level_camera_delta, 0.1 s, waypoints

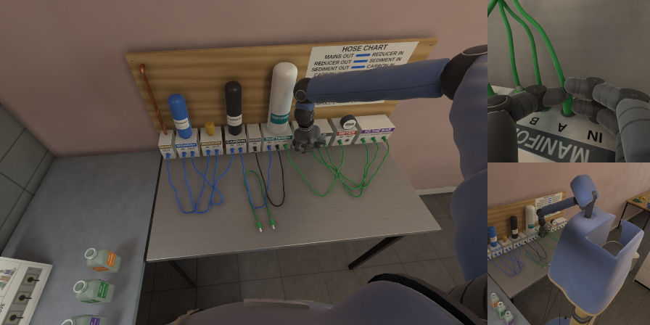R 316 799 729, 32 93 17, -95 32 4, 1, tips 0 -15 159, 15 4 160, -15 14 161. Base. Head -9 51. Camera 889, 0 78 63, 100 0 0

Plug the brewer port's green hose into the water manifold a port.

R499500511500500500499t500520487i500485490m500482490 B500500500 E504501
